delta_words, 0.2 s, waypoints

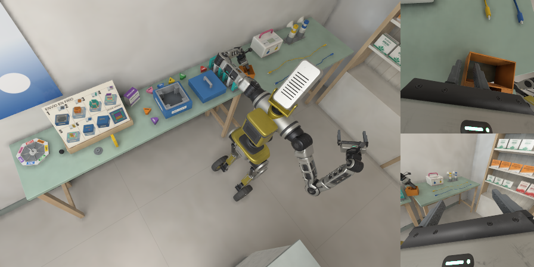R 936 1100 650, 27 7 96, 91 -36 -23, 110. L 511 1442 1460, 58 81 11, 19 0 -98, 28. Base. Camera 1509, 7 87 48, 100 -8 0

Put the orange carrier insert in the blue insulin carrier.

R right 0 L right 1
